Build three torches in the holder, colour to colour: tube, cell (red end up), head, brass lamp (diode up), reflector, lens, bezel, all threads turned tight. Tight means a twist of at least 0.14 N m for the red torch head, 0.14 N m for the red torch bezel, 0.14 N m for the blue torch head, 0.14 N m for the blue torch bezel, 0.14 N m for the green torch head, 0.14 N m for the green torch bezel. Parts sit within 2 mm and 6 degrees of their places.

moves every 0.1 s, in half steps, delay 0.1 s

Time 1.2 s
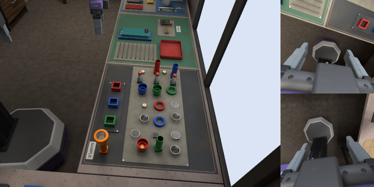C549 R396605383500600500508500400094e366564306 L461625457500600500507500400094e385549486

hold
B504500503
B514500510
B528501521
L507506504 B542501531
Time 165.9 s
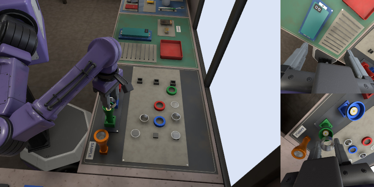C549 R479644367501600500554499584035e419620318 L500625507500600500535500406094e420549514

R495500502
hold
hold
R500510500
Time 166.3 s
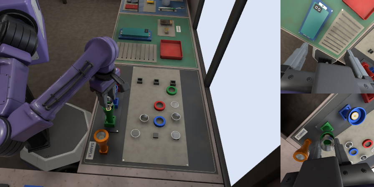C549 R478644368500600500554500584035e418621318 L501626507500600500535500406094e420549514

R499520502
R499528502
R499528502
R498526499
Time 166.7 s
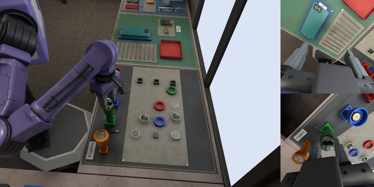C549 R478647368500600500554500584035e417622318 L501626507500600500535500406094e420549514

R498520499
hold
hold
R500502500
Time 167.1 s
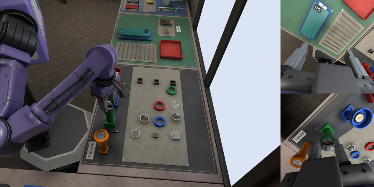C549 R477651368500600500554500584035e415624318 L501625507500600500535500406094e420549514

hold
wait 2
R500500500500500500517
hold
hold
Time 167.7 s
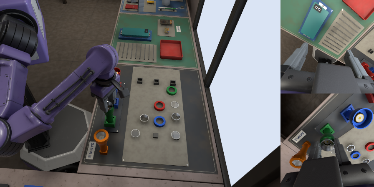C549 R477651368500600500554500584049e415624318 L501626507500600500535500406094e420549514

hold
R504490502
R510474503
R534468505
R568474509
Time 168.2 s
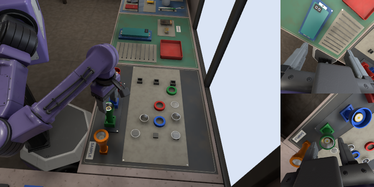C549 R478650368500600500554500584052e416623318 L501625507500600500535500406094e420549514

R601492516e592446502
R621510520e601424507
R624532519e592396506
R618554518e584378513
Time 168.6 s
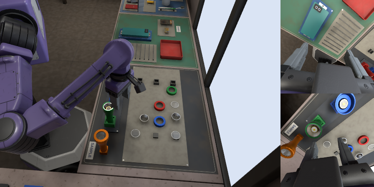C549 R489647370499600500553500585052e430615318 L500625507500600500535500406094e420549514

R599578515
R576596511
R550600509
R527590505
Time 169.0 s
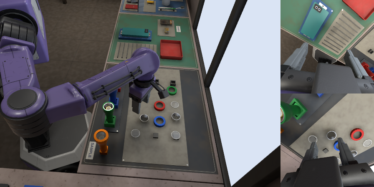C549 R507656372499600499553501585052e443594321 L501625507500600500535500406094e420549514

R512564504
R504536502
hold
hold
